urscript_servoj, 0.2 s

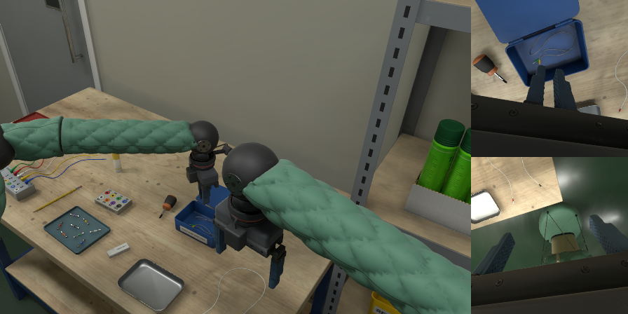R joints 119 30 -83 115 122 -98 89, 543 16 345, 0 0 -100, 0 -100 0, 110. L joints 120 53 -118 99 106 -84 15, 795 361 131, 0 0 -100, -44 -90 0, 14. Torso joints 529. Camera 144 -273 940, 63 50 -59, 63 -77 2
servoj([2.0764, 0.5180, -1.4419, 2.0104, 2.1279, -1.7097, 1.5609]) # right
rq_move(0) # right
servoj([2.0897, 0.9276, -2.0589, 1.7282, 1.8531, -1.4603, 0.2578]) # left
rq_move(223) # left
set_torso([0.529])

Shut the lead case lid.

servoj([2.0753, 0.5192, -1.4421, 2.0101, 2.1274, -1.7096, 1.5594]) # right
servoj([2.0752, 0.8853, -2.0631, 1.6739, 1.8556, -1.5027, 0.2065]) # left
